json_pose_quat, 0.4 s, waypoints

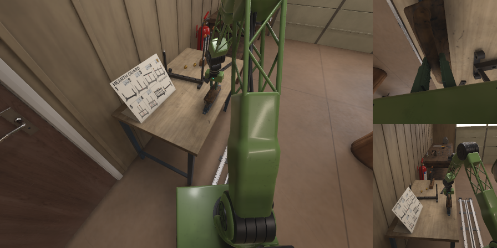R 814 -49 859, 7 -12 -99, 51 86 -7, 21. Base. Camera 15 190 1487, 62 -4 -78, -6 -100 0
{"arm": {"position": [0.814, -0.049, 0.859], "rotation": [0.049, 0.261, 0.963, -0.051], "gripper": 0.021}, "base": [0.000, 0.000, 0.000]}

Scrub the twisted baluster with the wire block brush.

{"arm": {"position": [0.822, -0.054, 0.855], "rotation": [0.047, 0.261, 0.963, -0.050], "gripper": 0.000}}
